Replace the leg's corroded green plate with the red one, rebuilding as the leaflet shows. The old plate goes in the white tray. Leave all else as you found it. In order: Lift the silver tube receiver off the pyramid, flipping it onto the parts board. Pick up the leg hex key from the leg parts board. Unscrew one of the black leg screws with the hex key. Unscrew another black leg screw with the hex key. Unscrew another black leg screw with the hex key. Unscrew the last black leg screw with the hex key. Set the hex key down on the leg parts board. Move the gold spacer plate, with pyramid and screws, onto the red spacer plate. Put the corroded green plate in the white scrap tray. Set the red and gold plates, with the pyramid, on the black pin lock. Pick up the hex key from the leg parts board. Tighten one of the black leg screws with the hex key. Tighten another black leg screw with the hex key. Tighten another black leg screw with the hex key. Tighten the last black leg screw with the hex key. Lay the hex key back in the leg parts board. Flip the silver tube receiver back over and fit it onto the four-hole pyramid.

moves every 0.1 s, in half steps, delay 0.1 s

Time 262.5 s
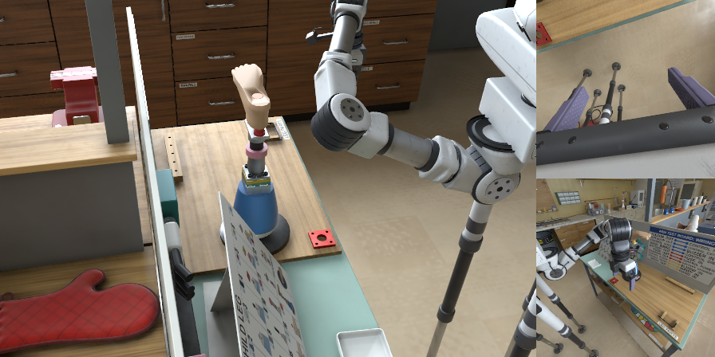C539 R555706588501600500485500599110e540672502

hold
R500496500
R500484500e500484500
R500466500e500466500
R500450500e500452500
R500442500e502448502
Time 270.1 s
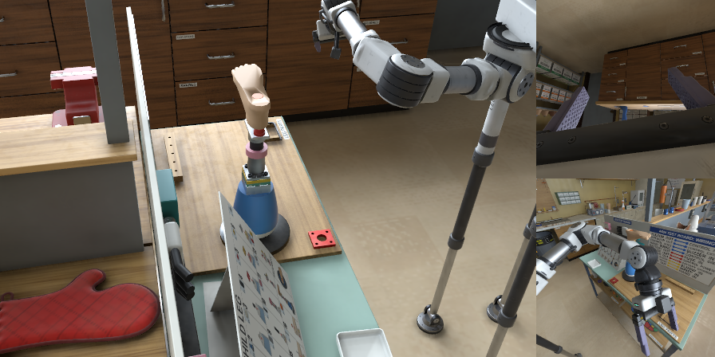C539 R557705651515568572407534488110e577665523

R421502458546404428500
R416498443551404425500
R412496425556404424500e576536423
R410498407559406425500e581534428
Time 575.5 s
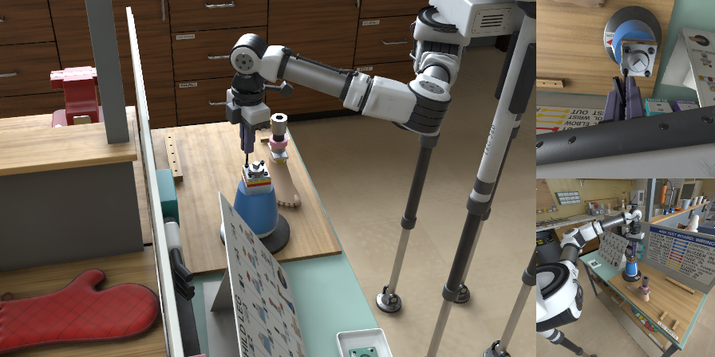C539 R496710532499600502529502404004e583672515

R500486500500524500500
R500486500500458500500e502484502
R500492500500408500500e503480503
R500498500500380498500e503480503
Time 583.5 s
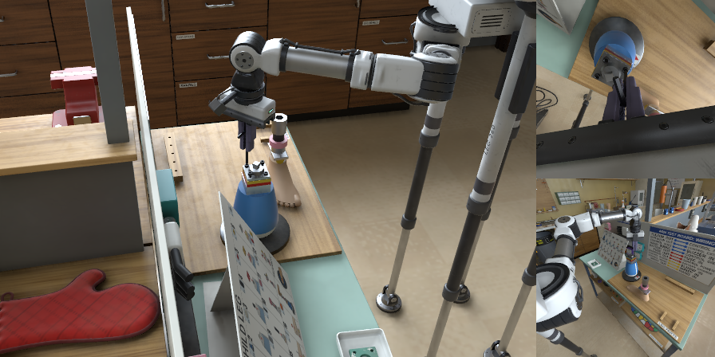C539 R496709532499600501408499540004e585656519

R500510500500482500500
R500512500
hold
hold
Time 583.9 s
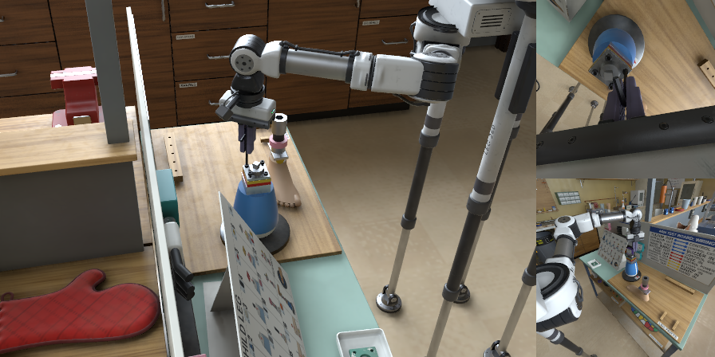C539 R496710532499600502407499536004e585656519

R500504500500546500500
R500504500500594500500
R500504500500622502500e496530491
R500504500500624502500
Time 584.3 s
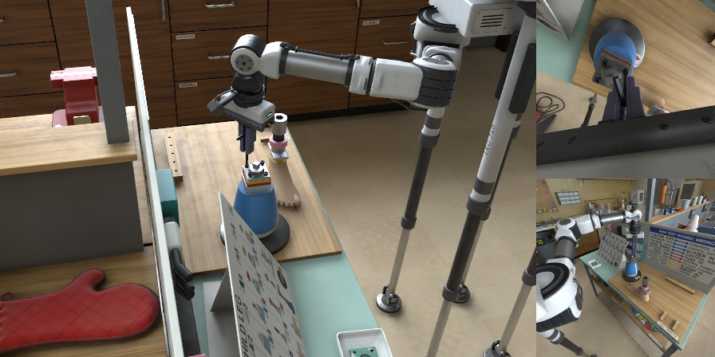C539 R496710532499600502435498576004e585660517

R500504500498624502500e495522495
R500504502498624500500
R500504500498624500500e495520497
R500504500500624500500
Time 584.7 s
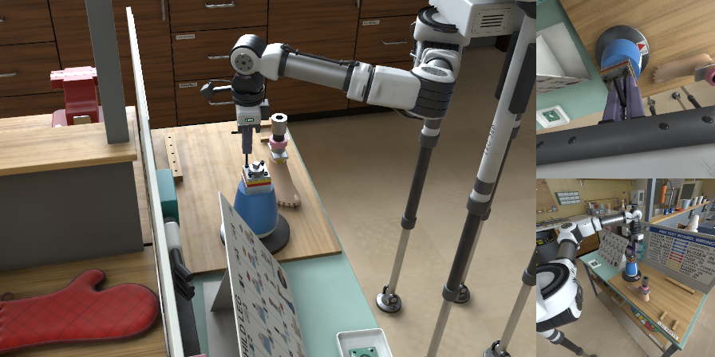C539 R496710532500600501514499599004e584665517

R500504500500624502500e499520496
R500504500500624502500
R500504500500624500500e497518497
R500504500500624500500
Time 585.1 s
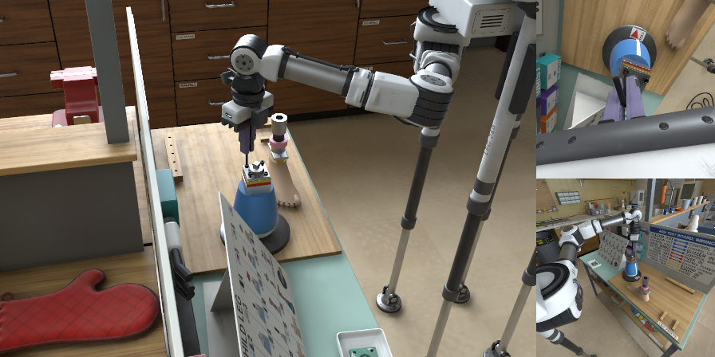C539 R496710532500600502589500546004e583669516

R500504500500624500500e498514498
R500504500500624502500
R500504500500624502500e498516498
R500504500500616502500
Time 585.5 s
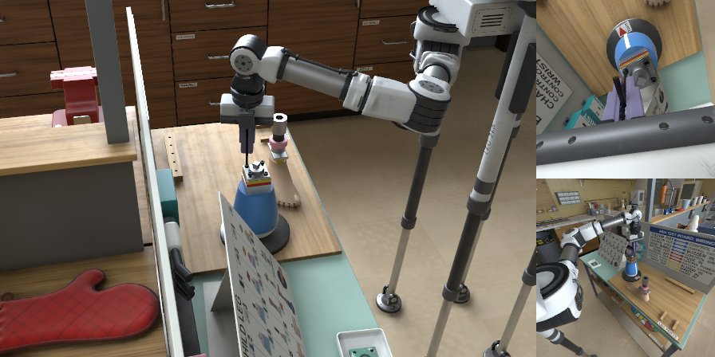C539 R496710532499600502597501474004e583672515

R500504500500578500500
hold
hold
hold
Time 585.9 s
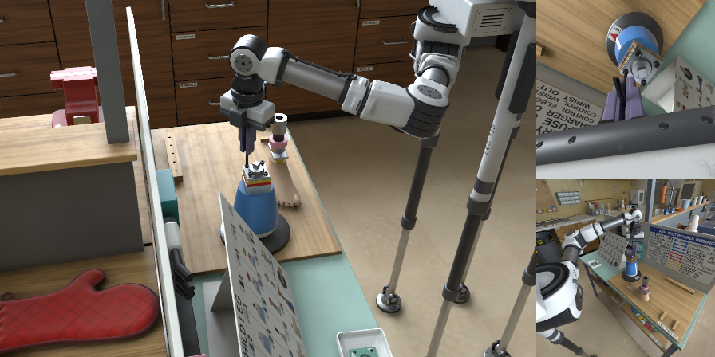C539 R496710532500600502583501444004e582673515

R500494500e502482502
R500486500500494500500e509462504
R500484500500458500500e509456506
R500492500500416500500e505466505
R500498500500390500500e505476503
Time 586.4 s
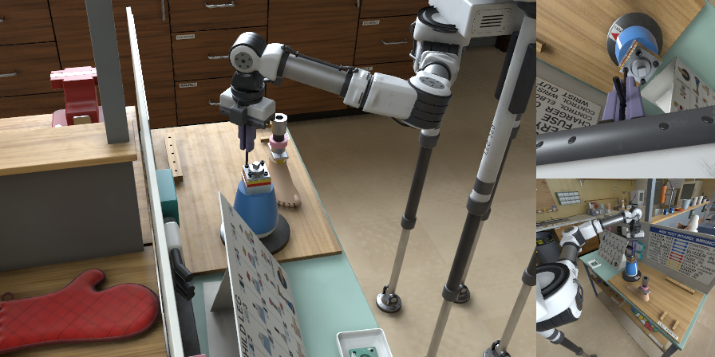C539 R496708532500600502591501459004e584666516

R500500500500386500500
R500500500500386498500e503480505
R500500500502386498500
R500498500500386498500e503476507
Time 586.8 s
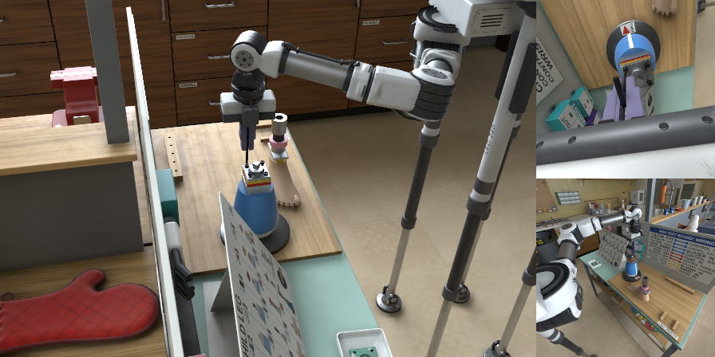C539 R496709532500600501593500536004e584662517

R500500500500386500500
R500500500500386500500
R500500500502386500500
R500500500502386498500
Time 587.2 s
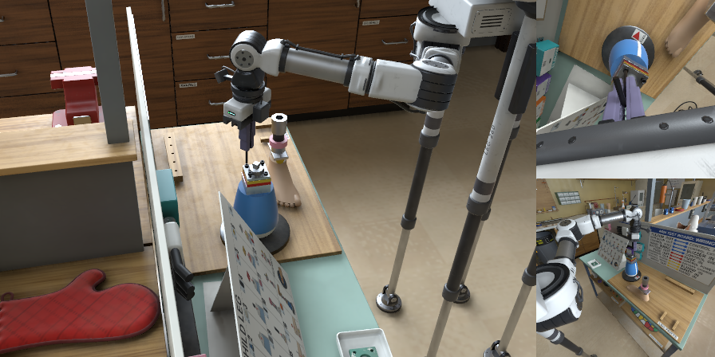C539 R496708532499600501540499591004e585660518

R500500500502386498500e501478506
R498500500500386498500
R500498498500386500500
R500502500500386500500
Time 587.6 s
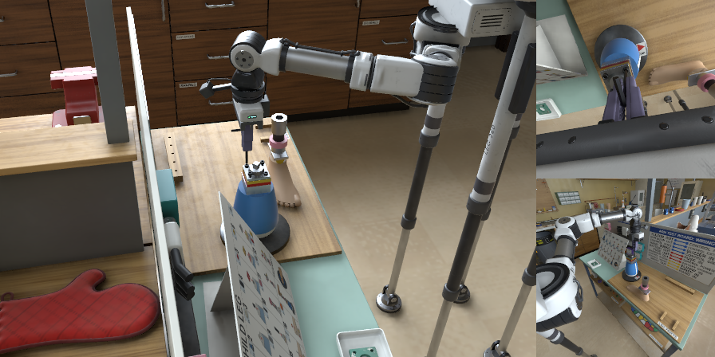C539 R495708532500600501464499593004e585656519

R500502500502390500500e503508497
R500504500502422498500
R500508500500456498500
R500510500500484500500
